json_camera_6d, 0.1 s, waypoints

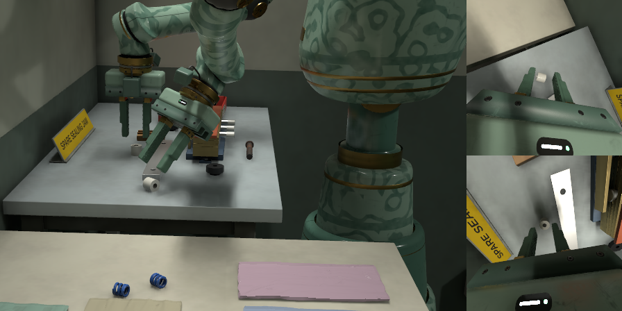R -196 -50 1452, -3 96 28, 100 5 -7, 31. L -134 7 1238, -54 83 -17, -74 -36 57, 36. Base. Camera 1202, 3 -96 -27
{"right": {"position": [-0.196, -0.050, 1.452], "rotation": [0.078, -0.276, 0.958, 0.996, 0.054, -0.066], "gripper": 0.031}, "left": {"position": [-0.134, 0.007, 1.238], "rotation": [-0.407, -0.429, -0.807, -0.739, -0.365, 0.567], "gripper": 0.036}, "base": [0.000, 0.000, 0.000]}

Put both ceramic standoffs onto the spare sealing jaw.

{"right": {"position": [-0.194, -0.044, 1.453], "rotation": [0.026, -0.278, 0.960, 0.999, 0.039, -0.016], "gripper": 0.031}, "left": {"position": [-0.136, 0.008, 1.236], "rotation": [-0.228, -0.127, -0.965, -0.804, -0.535, 0.260], "gripper": 0.036}, "base": [0.000, 0.000, 0.000]}
